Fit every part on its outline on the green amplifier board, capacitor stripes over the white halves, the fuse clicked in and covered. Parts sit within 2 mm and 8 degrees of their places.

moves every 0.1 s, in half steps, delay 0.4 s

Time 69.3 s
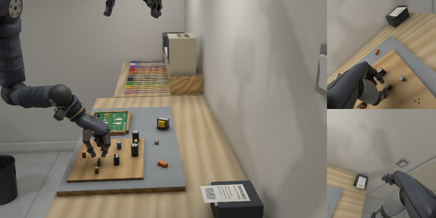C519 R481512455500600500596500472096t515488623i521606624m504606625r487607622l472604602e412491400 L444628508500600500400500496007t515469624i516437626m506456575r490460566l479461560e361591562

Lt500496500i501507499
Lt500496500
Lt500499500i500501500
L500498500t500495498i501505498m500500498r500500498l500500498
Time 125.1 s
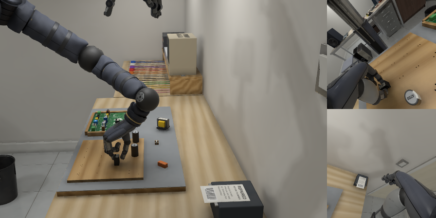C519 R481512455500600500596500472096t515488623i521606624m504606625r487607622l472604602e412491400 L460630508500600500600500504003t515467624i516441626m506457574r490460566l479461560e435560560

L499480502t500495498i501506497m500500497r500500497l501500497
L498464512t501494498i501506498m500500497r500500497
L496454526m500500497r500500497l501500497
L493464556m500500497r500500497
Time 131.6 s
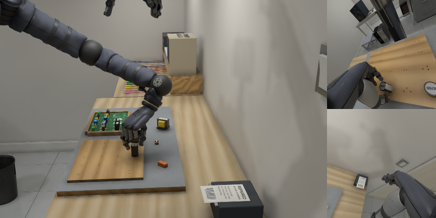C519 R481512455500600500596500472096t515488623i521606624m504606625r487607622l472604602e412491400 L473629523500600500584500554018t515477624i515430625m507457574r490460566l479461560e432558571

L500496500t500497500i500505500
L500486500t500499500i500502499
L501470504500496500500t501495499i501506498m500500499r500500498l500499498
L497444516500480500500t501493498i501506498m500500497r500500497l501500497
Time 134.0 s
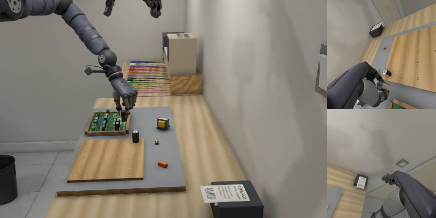C519 R481512455500600500596500472096t515488623i521606624m504606625r487607622l472604602e412491400 L460614566500600500428500569011t515472624i515436625m507455564r490458557l478459552e397513620

L494500525500468500500
L492500525500468500500
L491500529500464500500
L490498541500450500500
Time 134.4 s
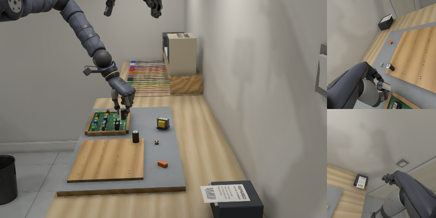C519 R481512455500600500596500472096t515488623i521606624m504606625r487607622l472604602e412491400 L458614571500600500415500553011t515472624i515436625m507455564r490458557l478459552e395509621

L485498550500438500500
L483500555500432500500
L482502557500430500500
L483504555500432500500
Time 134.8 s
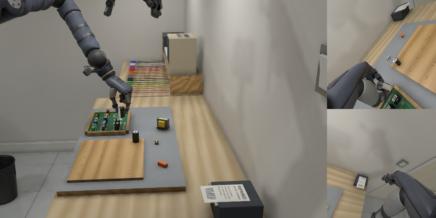C519 R481512455500600500596500472096t515488623i521606624m504606625r487607622l472604602e412491400 L456614577500600500404500529011t515472624i515436625m507455564r490458557l478459552e393507621

L487512550500438500500
L488528538502450501500
L492540527502466501500
L495546515500482500500
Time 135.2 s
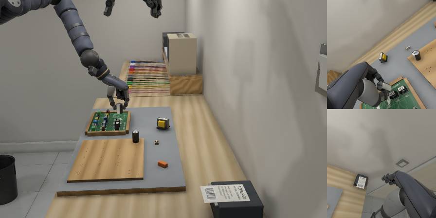C519 R481512455500600500596500472096t515488623i521606624m504606625r487607622l472604602e412491400 L453615589500600500402500479011t515472624i515436625m507455564r490458557l478459552e392505621

L498544508500492500500
L498532501
L498516499
hold
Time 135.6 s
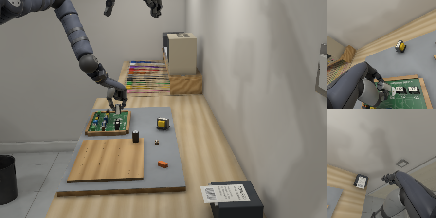C519 R481512455500600500596500472096t515488623i521606624m504606625r487607622l472604602e412491400 L451621597500600500414500449011t515472624i515436625m507455564r490458557l478459552e394511621

Lt499494499r500499500
hold
hold
L501500498500496500500
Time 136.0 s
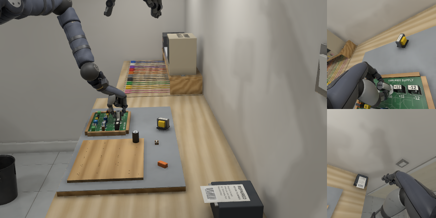C519 R481512455500600500596500472096t515488623i521606624m504606625r487607622l472604602e412491400 L450627598500600500415500447011t515472624i515436625m507455564r490458557l478459552e396515620

L499502498499492502500
L499504498t502493499
L500506500500498500500
L500506500
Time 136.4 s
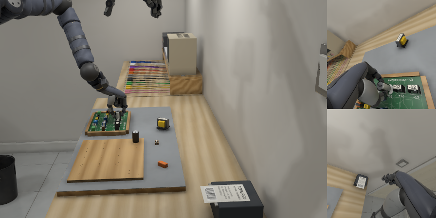C519 R481512455500600500596500472096t515488623i521606624m504606625r487607622l472604602e412491400 L450627598500600500415500447011t514472624i515437625m507455564r490458557l478459552e396515620

L498506499
hold
hold
L500504500
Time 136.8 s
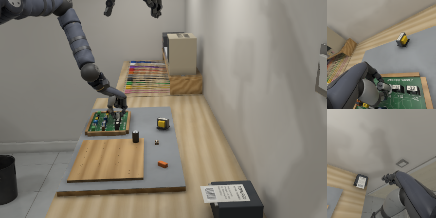C519 R481512455500600500596500472096t515488623i521606624m504606625r487607622l472604602e412491400 L450628597499600499417499444011t515472624i515436625m507455564r490458557l478459552e396517620

hold
hold
L498502499
L498500499
